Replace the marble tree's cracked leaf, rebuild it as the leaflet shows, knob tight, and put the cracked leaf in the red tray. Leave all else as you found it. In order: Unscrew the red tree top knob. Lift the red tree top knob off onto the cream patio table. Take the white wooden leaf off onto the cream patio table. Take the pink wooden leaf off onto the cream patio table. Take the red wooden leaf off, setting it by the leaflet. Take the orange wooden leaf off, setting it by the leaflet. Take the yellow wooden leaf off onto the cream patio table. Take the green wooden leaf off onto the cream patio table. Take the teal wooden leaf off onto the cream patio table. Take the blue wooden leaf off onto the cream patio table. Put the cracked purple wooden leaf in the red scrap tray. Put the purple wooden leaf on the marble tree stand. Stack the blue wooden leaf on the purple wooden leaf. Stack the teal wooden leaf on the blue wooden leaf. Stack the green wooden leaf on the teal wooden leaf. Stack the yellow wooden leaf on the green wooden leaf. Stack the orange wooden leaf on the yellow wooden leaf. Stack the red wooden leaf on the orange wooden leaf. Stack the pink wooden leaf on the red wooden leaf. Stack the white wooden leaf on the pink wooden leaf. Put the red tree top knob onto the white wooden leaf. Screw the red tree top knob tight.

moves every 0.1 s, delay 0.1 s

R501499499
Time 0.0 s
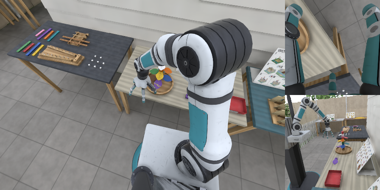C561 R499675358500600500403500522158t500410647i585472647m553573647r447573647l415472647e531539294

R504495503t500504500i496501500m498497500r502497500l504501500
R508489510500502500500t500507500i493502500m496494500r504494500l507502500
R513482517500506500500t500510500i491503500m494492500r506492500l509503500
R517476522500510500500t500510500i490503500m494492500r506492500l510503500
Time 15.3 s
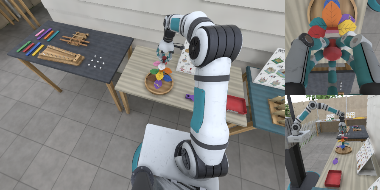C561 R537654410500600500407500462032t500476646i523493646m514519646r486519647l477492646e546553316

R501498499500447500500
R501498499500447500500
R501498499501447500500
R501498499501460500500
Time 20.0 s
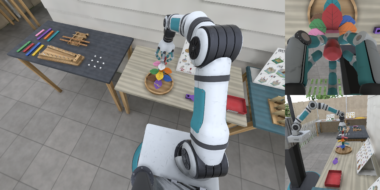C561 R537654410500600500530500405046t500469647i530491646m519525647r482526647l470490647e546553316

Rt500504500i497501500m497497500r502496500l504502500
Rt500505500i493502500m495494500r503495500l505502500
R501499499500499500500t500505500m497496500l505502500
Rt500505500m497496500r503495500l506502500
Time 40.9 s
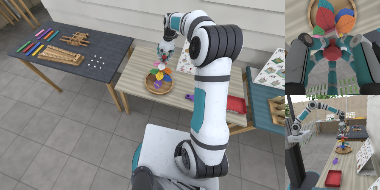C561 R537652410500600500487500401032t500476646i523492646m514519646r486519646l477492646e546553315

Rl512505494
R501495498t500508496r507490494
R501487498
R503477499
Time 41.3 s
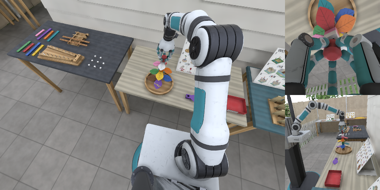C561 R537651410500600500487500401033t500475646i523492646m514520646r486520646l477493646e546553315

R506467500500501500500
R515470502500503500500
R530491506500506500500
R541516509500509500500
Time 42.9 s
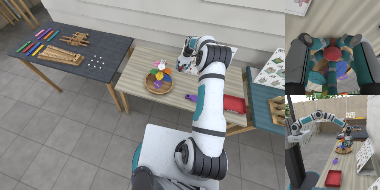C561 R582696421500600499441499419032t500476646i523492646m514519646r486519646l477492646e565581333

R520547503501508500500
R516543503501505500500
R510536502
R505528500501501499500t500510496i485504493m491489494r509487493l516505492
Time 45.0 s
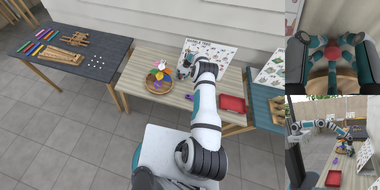C561 R590724424500600500432500426043t500470646i528491646m517524647r482524647l472491647e571608338

R501488499
R500479498t500499500
R500472498
R500471499
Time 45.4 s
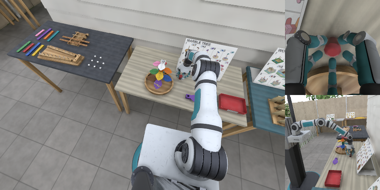C561 R590719423500600500432500426045t500470646i529490646m518525647r482525647l471491647e571604338

R501475499
R500483499
R500492499
hold
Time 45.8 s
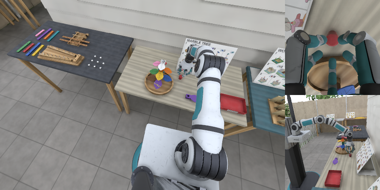C561 R590709424500600500432500426046t500469646i529490646m518525647r482525647l471491647e570596337

hold
Rt500479501i506498500m496493501r496505500l490497500
Rt500470503m493490498l482494504
Rt500470502m490486492l482494503
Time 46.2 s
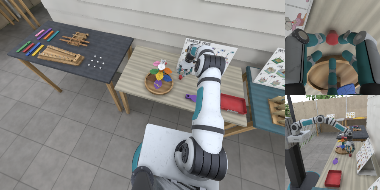C561 R590709424500600500432500426052t500459647i531490646m517523647r481527647l467489647e570596337

Rt500470498m490486492l482494502
Rt500475497m490487491l482494501
Rt500480497m491488490l482494500
Rt500487498m491488489l482494498
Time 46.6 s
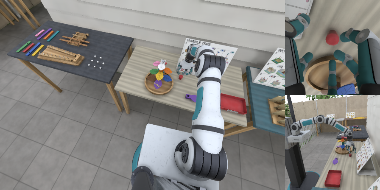C561 R590709424500600500432500426066t500422647i535488646m505507638r478530647l444482651e570596337

Rt500490498m492489488l481494497
Rt500491498m493490487l482494496
Rt500491498m493490487l482494495
Rt500492498m494491486l484495494
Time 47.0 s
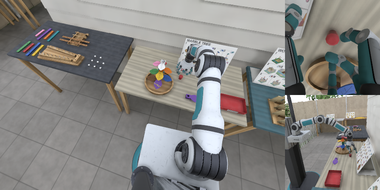C561 R590709424500600500432500426075t500408644i535488646m495493624r478530647l423475648e570596337

Rt500492497m494492486l487496495
R501497498t500491496m495493485l491497496
R500489497t500491496m496495487l493498498
R498479496501500500500t500494497m498497490l494498498
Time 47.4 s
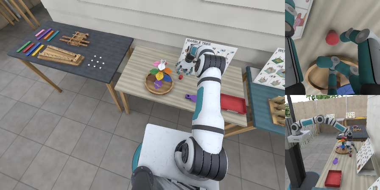C561 R590708423500600500432500426090t500397640i535488646m488484607r478530647l408470642e570596336

R494470492504501500500m499499492
R491463489507502499500m500500494
R487458485510502498500m500501494
R484456481512502497500m501501495
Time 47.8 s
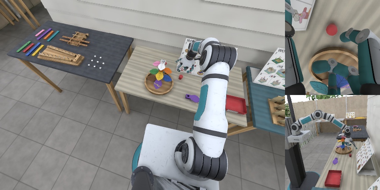C561 R587695420502600508431507428094t500393638i535488646m487482597r478530647l403469640e569581332

R481456479514503497500
R478457479514503497500
R476458478514503497500
R474460477514503497500
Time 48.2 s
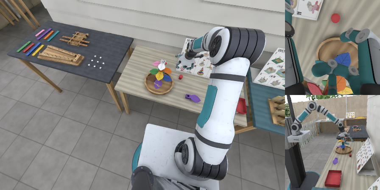C561 R578676413507596528429525434093t500393638i535488646m488483593r478530647l403469640e562556318

R474464478514503497500
R474468480513502497500
R476473482511502498500
R480479485509502499500
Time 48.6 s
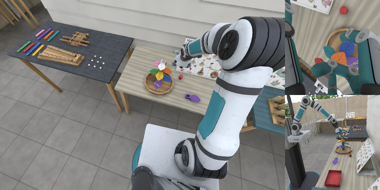C561 R567661405513587547428541444093t500393638i535488646m488483593r478530647l403469640e555540300

R482483488507502499500
R483485488507502498500
R482485488507502498500
R481486488507501499500
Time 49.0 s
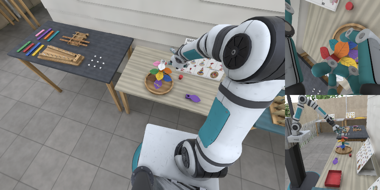C561 R559654400516581556428549451093t500393638i535488646m488483593r478530647l403469640e551534290

R481487489508501499500
R481488490508502499500
R476489489508502498500
R468489488510502498500
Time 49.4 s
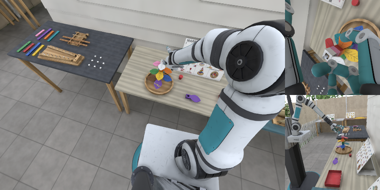C561 R550648396519574565428556458093t500393638i535488646m488483593r478530647l403469640e548531283

R462492490511502498500
R465501498510502499500
R474511506507501499500
R487514511
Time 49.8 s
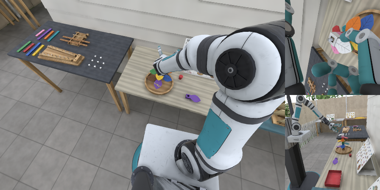C561 R535647394523563574429563469093t500393638i535488646m488483593r478530647l403469640e543531282

R497511511501500500500
R502505505
hold
R501499498
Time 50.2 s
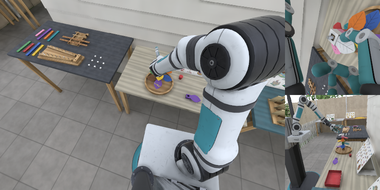C561 R533651397524562575429564470093t500393638i535488646m488483593r478530647l403469640e540534288

hold
hold
R501500500
R503503505
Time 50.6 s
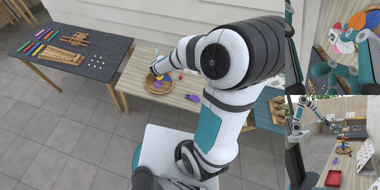C561 R533651398524562575429564470093t500393638i535488646m488483593r478530647l403469640e540534288

R505507511
R506511515
R506513516
R506512514
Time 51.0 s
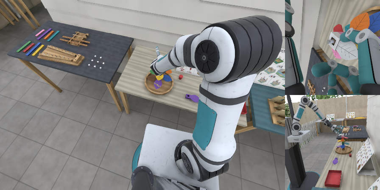C561 R535655403524562575429564470093t500393638i535488646m488483593r478530647l403469640e539537293

R505511513
R504510510
R504509507
R503504504
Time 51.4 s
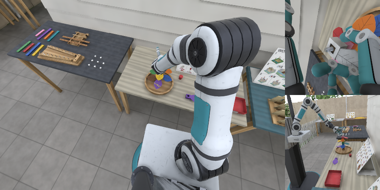C561 R537661408524562575429564470093t500393638i535488646m488483593r478530647l403469640e539541300

hold
hold
hold
Ri492503502r505493501
hold
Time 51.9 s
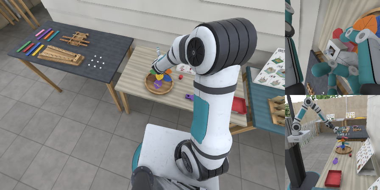C561 R537662409524562575429564470093t500393638i535488647m488483593r478529647l403469640e539542302

Ri491503501r506493501
Ri490503498r506492499
Ri493502498
Rr503496499
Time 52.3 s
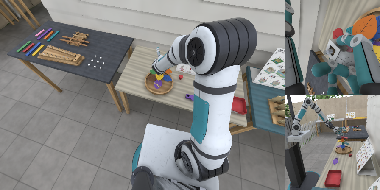C561 R537662409524562575429564470086t500393638i525492648m488483593r485521648l403469640e539542302

Ri494503498r504495498
Ri491504497r506493496
Ri489505496r508492495
Ri487506494r509490494
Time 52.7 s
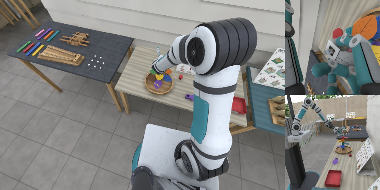C561 R537662409524562575429564470085t500393638i523492648m488483593r485520648l403469640e539542302

Ri486508493r511490493
Ri485509492r513489492
R500497499
R500489499
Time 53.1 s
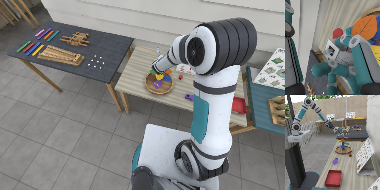C561 R537662409524562575429564470085t500393638i523492648m488483593r485519647l403469640e539542302

R501479499
R501468498501500500500
R504462498i497502498r503498499
R519468495498498500500i496503497r504496498
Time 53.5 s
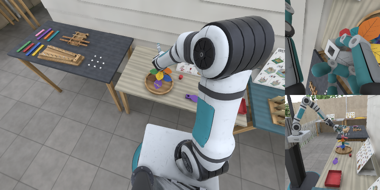C561 R537651409524561576429564470085t500393638i523492648m488483593r485519647l403469640e540539297

R535480493496496499500i495505496r506495497
R541497492493492498500i492506495r508493496
R540511492489488497500i490507495r510492495
R537519494488486497500i488507494r511490494
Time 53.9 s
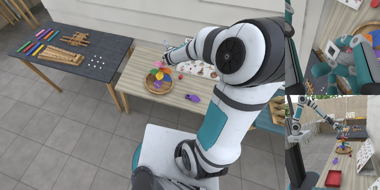C561 R551646407518567572434562459086t500393638i524492647m488483593r485520648l403469640e547534289

R534521495489486498500
R531524494490485500500
R530525494491484501500
R529527495492484501500
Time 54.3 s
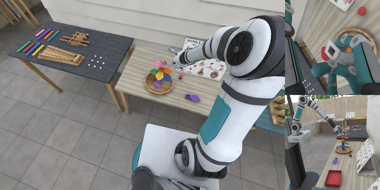C561 R564657405504577563447555436085t500393638i524492647m488483593r485519648l403468640e554536292

R527529496493484502500
R525529497495483503500
R524529497497482504500
R522530497498482505500
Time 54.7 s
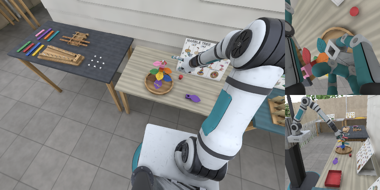C561 R575670403487583554464547419085t500393638i524492647m488483593r485519648l403468640e564542301

R520531497499483505500
R518531498501483505500
R516531498503483506500
R514531499504484507500
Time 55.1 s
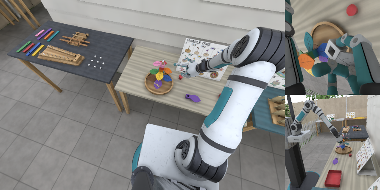C561 R582684403467581548483545412085t500393638i524492647m488483593r485519648l403469640e576553311

R512531499505484506500
R510531499506484506500
R509530499507484506500
R507530500508485506500
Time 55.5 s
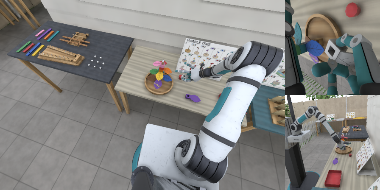C561 R586697403448574543500550414085t500393638i524492647m488483593r485519648l403469640e587569319

R506531500509486506500
R504536500509487505500
R503539500508490504500
R502537500505494503500
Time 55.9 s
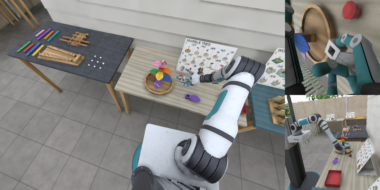C561 R588712403434564539514561422085t500393638i524492647m488483593r485519648l403469640e596589324

R501530499
R500522499
R500515499
R500507499
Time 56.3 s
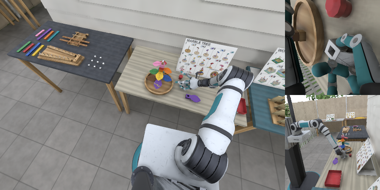C561 R588724403431562538515564424085t500393638i524492647m488483593r485519648l403468640e598604326

hold
hold
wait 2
R499499500
hold
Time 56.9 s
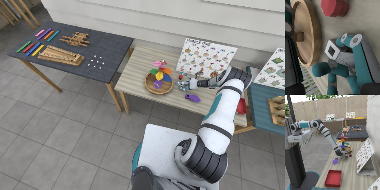C561 R589725403431562539515564424085t500393638i524492647m488483593r485519648l403469640e599605327

R499499500
hold
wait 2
Ri508497499r495507499
hold
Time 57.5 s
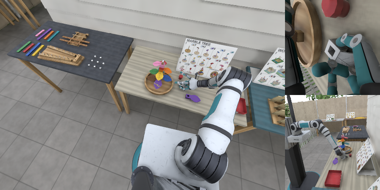C561 R588726403431562539515564424085t500393638i524492647m488483593r485519648l403468640e598605327

hold
Ri510497500r494509500
Ri506498501r496505500
Ri503499501r498503500
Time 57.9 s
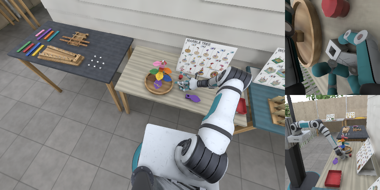C561 R588725403431562539515564424091t500393638i532490646m488483593r480527646l403469640e598605327

hold
hold
hold
R500489499
R499478499
